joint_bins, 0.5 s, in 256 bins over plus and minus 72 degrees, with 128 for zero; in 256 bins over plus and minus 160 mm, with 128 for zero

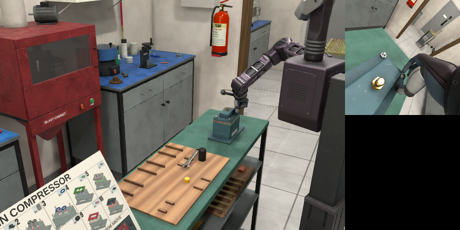R joints 98 36 -131 105 59 -81 142, 493 -221 110, 0 1 -100, 46 -89 -1, 9, tips 14 24 90, 15 54 92, 6 37 59, -9 35 52, -19 34 47. Torso joints 779. Base. Camera -451 1106 775, 67 -63 -39, -68 -73 0

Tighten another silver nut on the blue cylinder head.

131 142 123 140 98 151 93 30 128 128 128 128 128 128 128 128 130 128 128 130 129 127 130 129 128 128 128
